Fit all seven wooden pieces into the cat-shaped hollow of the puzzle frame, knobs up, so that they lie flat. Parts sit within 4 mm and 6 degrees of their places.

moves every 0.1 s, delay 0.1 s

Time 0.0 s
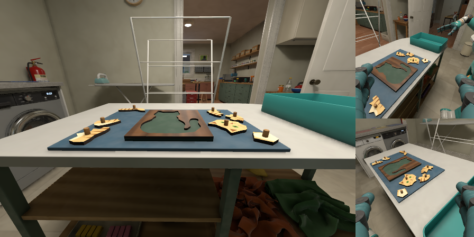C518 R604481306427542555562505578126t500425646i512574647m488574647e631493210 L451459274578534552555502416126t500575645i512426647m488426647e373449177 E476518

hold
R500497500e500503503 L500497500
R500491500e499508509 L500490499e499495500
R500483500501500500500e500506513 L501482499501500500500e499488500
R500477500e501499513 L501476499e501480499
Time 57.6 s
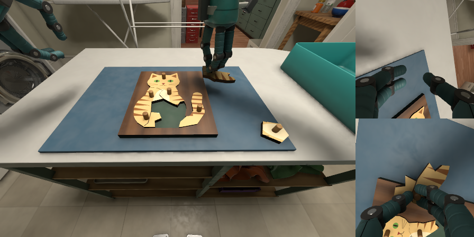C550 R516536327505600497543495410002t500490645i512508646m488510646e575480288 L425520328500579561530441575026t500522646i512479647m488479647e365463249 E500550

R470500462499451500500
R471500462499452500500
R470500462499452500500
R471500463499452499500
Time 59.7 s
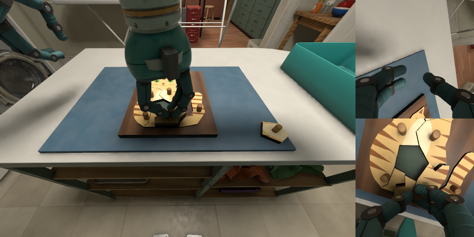C550 R490542292504600503590495544002t500490645i512508646m488510646e563481290 L425520328500579561530442575026t500522646i512479647m488479647e365463249 E500550

R500500500500499500500
R500501500501499500500
R500503500
R500504500
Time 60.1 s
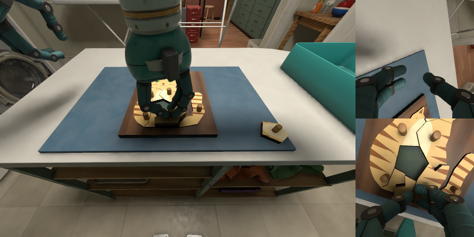C550 R490542292504600504590495544002t500490645i512508646m488510646e563481290 L425520328500579561530442575026t500522646i512479647m488479647e365463249 E500550

R500504500
R500504500
R500504500
R500504500
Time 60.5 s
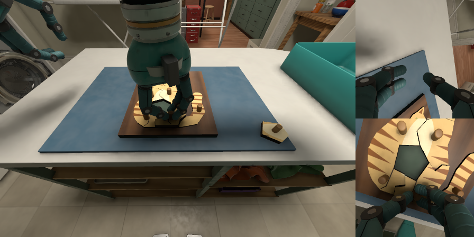C550 R490544292503600504590495544002t500490645i512508646m488510646e563482289 L425520328500579561530442575026t500522646i512479647m488479647e365463249 E500550

R500503500
hold
hold
hold
R500501500500498499500t500501500i500499500m500499500
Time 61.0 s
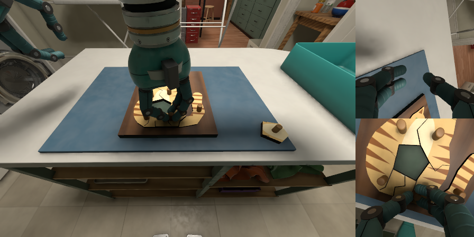C550 R490545292503600504590495544002t500490645i512508646m488510646e563482289 L425520328500579561530442575026t500522646i512479647m488479647e365463249 E500550

R501501500500497499500t500500501i500499500m500499500
R501500500500498500500t500498500i500502500m500502500
R500499500t500497500i500503500m500503500
R500494500t500496500i500505500m500505500
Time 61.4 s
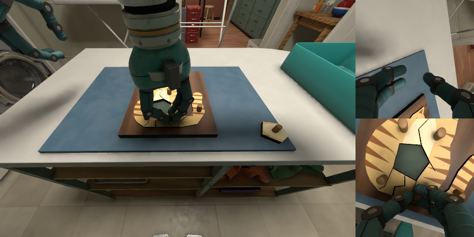C550 R490545292504600504588494547003t500489646i512508647m488510647e563482289 L425520328500579561530442575026t500522646i512479647m488479647e365463249 E500550

R500489500t500492500i500510500m500508500
R502484500500501500500t500492500i500510500m500508500
R506483499500503500500t500494500m500506500
R516489498500507501500e516499498
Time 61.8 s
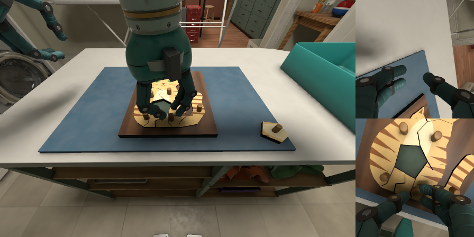C550 R491541292504600504588495547019t500481646i512517647m488517646e563480290 L425520328500579561530442575026t500522646i512479647m488479647e365463249 E500550

R527495497500512501500t500498500i500502500m500502500e527504495
R539499497500518501500
R548500496500522501500
R553500495499524502500
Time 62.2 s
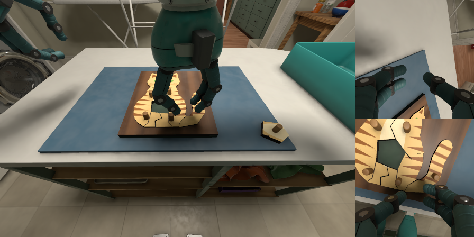C550 R502537291503600504595496530026t500478646i512521647m488521647e575480288 L425520328500579561530442575026t500522646i512479647m488479647e365463249 E500550

R554500494499524502500
R554500495499524501500
R553500495499525501500
R550500495499523501500
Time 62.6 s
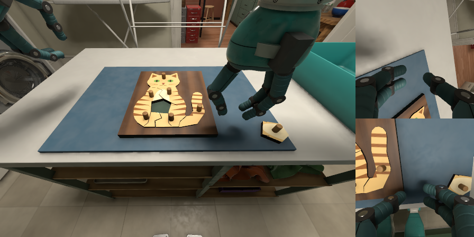C550 R526537289502600502600498493026t500478646i512521647m488521647e599479277 L425520328500579561530442575026t500522646i512479647m488479647e365463249 E500550

R546501495499521501500
R535504497499516501500
R524508498500511500500
R512508499500505500500
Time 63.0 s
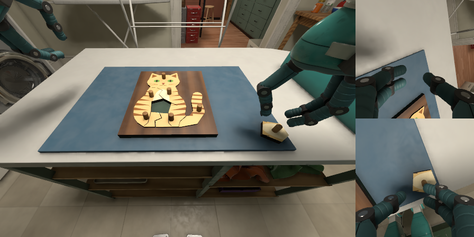C550 R545538287500600500593500463026t500478646i512521647m488521647e616475264 L425520328500579561530442575026t500522646i512479647m488479647e365463249 E500550

R504507500
hold
hold
hold
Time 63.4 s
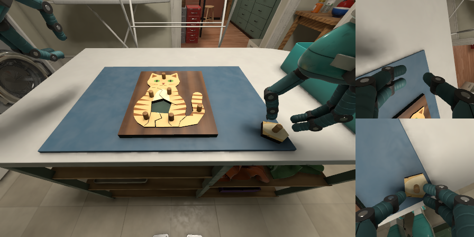C550 R548541287500600500591500459026t500478646i512521647m488521647e618475261 L425520328500579561530442575026t500522646i512479647m488479647e365463249 E500550

R500506500499500499500t500505500i500495500m500495500
R500511500499500498500
R500512500499500498500t500505500i500495500m500495500
R500511500t500505500i500495500m500495500
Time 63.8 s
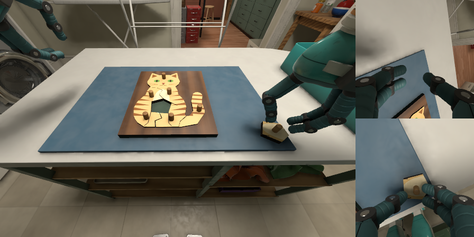C550 R548543287501600499591499459022t500480646i512519647m488519647e617477262 L425520328500579561530442575026t500522646i512479647m488479647e365463249 E500550

R500508500t500505500i500495500m500495500
R500505500t500505500i500495500m500495500
Rt500505500i500495500m500495500
Rt500505500i500495500m500495500
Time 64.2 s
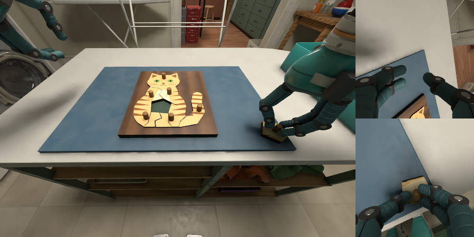C550 R548547287502600499591497459010t500486646i512513647m488513647e616479262 L425520328500579561530442575026t500522646i512479647m488479647e365463249 E500550

Rt500505500i500494500m500495500
Rt500501500i500499500m500499500
Rt500503498i500498498m500498498
hold
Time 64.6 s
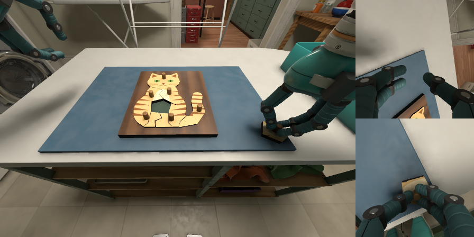C550 R548547287502600499591497459002t500490646i512509648m488510647e617479262 L425520328500579561530442575026t500522646i512479647m488479647e365463249 E500550

R500499500t500505498i500497499m500496499
R500493500t500504499
R499486501
R497480501500498500500
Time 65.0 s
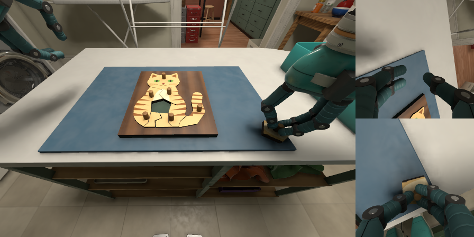C550 R548546287502600499591497459001t500491646i512509647m488510647e617478262 L425520328500579561530442575026t500522646i512479647m488479647e365463249 E500550

R492476501500494500500
R482479505500485500500
R471487508499476500500
R461494510499467499500
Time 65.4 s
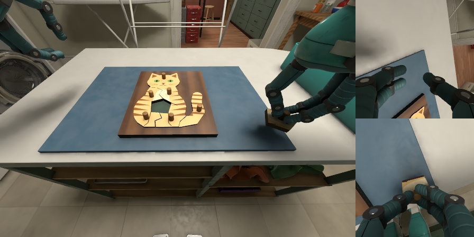C550 R544537288502600500595498469001t500490646i512509647m488509647e614475266 L425520328500579561530442575026t500522646i512479647m488479647e365463249 E500550

R454498512500461499500
R450500512500458500500
R449500512500457500500
R449500513500457500500
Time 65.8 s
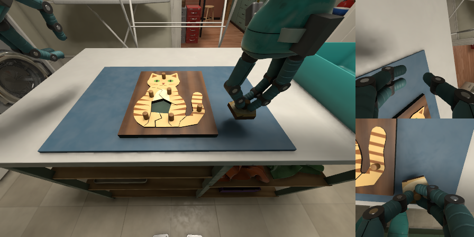C550 R525535293503600500597497526001t500490646i512509647m488509647e597477279 L425520328500579561530442575026t500522646i512479647m488479647e365463249 E500550

R450500513500457500500
R450500513499456500500
R451500512499457500500
R455500511500461501500
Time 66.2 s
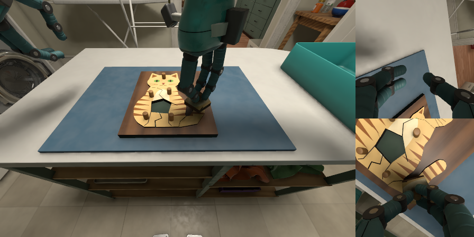C550 R503535298503600502561497579001t500490646i512509647m488509647e576475289 L425520328500579561530442575026t500522646i512479647m488479647e365463249 E500550

R462501510500467501500
R473504507500476500500
R484508504501485500500
R493508502
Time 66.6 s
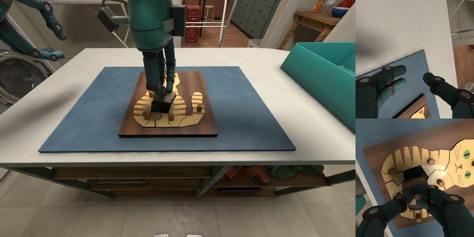C550 R486536302501600502515498599001t500490646i512509647m488509647e559473292 L425520328500579561530442575026t500522646i512479647m488479647e365463249 E500550

R498507501500498501500
hold
hold
hold
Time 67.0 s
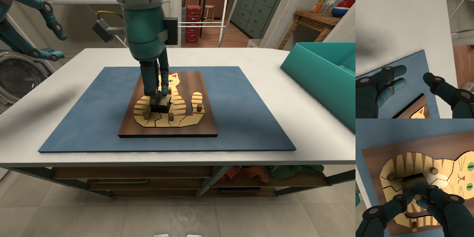C550 R484539303500600502509498600001t500490646i512509647m488509647e558475292 L425520328500579561530442575026t500522646i512479647m488479647e365463249 E500550

R500502499501499500500
R500504499502498500500
R500506499
R500507500
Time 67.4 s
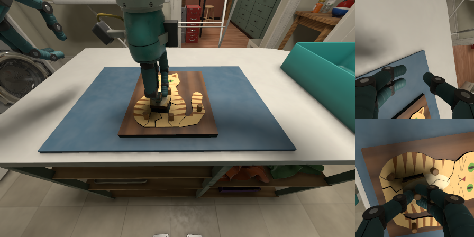C550 R484540303500600504507496600001t500490646i512509647m488509647e558475292 L425520328500579561530442575026t500522646i512479647m488479647e365463249 E500550

hold
hold
R500500500
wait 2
R500501500
R500502500501500500500
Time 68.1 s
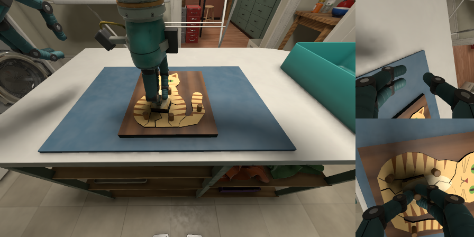C550 R484541303500600504507496600001t500490646i512509647m488509647e558476291 L425520328500579561530442575026t500522646i512479647m488479647e365463249 E500550

R500502500
R500502500
R500503500
R500504500
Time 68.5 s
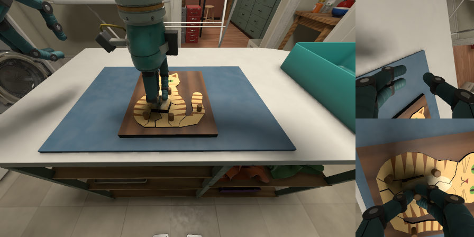C550 R484542303500600505507495600001t500490646i512509647m488509647e558476291 L425520328500579561530442575026t500522646i512479647m488479647e365463249 E500550

R500504500
R500504500
R500503500
R500503500
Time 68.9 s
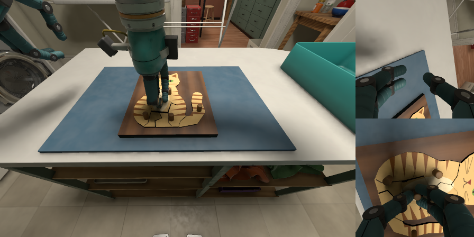C550 R484544303500600505507495600001t500490646i512509647m488509647e558477291 L425520328500579561530442575026t500522646i512479647m488479647e365463249 E500550

hold
hold
hold
R500500500t500501499i500500499m500499499
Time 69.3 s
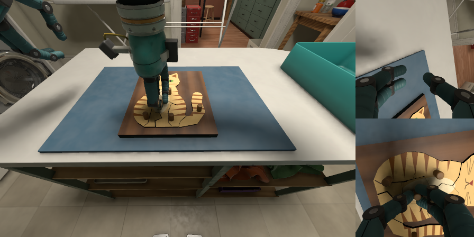C550 R484545303500600505507495600001t500490646i512509647m488509647e558478291 L425520328500579561530442575026t500522646i512479647m488479647e365463249 E500550

R500501500t500490500i500510500m500510500
Rt500479500i500519500m500519500
R500497500t500476500i500524500m500523500
R500482500
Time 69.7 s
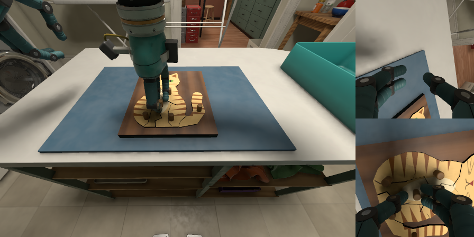C550 R484545303500600505507495600027t500477646i512521647m488521647e558478291 L425520328500579561530442575026t500522646i512479647m488479647e365463249 E500550

R500465500
R501449499501501500500
R503443498503503500500
R512458496510508501500
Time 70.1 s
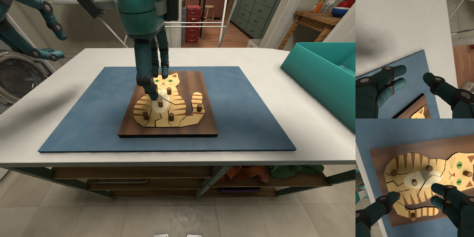C550 R484527302500600507508493599052t500465646i512534647m488534647e559470293 L425520328500579561530442575026t500522646i512479647m488479647e365463249 E500550

R522480493517513502500
R531493491523517505500
R534499490525518507500
R527501492520515506500
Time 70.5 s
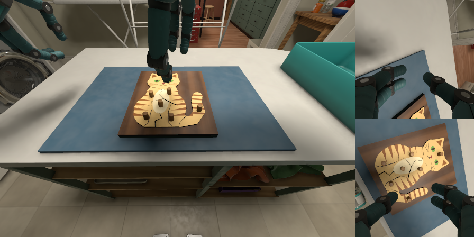C550 R495519300499594535530467589052t500464646i512534647m488534647e568462293 L425520328500579561530442575026t500522646i512479647m488479647e365463249 E500550

R515500495513510504500
R507501498
R502501499501501500500
hold
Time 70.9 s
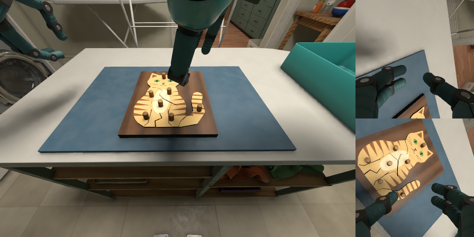C550 R501519299499587550543455578052t500464646i512534647m488534647e573464292 L425520328500579561530442575026t500522646i512479647m488479647e365463249 E500550

hold
hold
hold
hold
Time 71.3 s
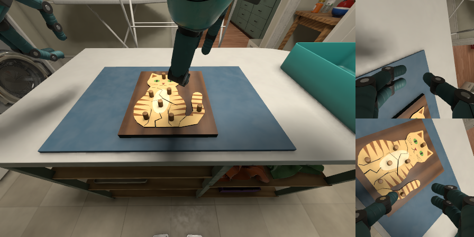C550 R501519299500587550543455578052t500464646i512534647m488534647e573464292 L425520328500579561530442575026t500522646i512479647m488479647e365463249 E500550

hold
hold
hold
hold
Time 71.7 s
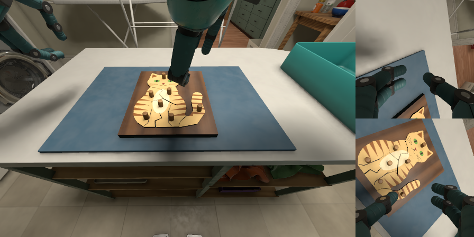C550 R501519299500587550543455578052t500464646i512534647m488534647e573464292 L425520328500579561530442575026t500522646i512479647m488479647e365463249 E500550

done
